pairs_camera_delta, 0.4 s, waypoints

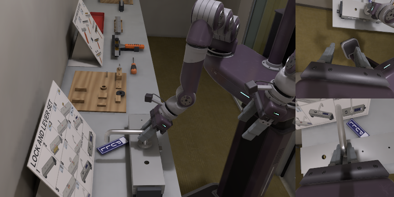R -20 134 1149, -67 64 37, -9 -57 82, 18. L 276 77 880, -41 67 62, 5 -67 74, 60. Base. Camera 879, 8 -82 -56

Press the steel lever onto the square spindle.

R: position x=+0 y=-1 z=+0 rotation rx=+0.1 ry=+0.0 rz=+0.0 grip=+38 | L: position x=+0 y=+0 z=+0 | base forward=+0 left=+0 turn_left=+0.0
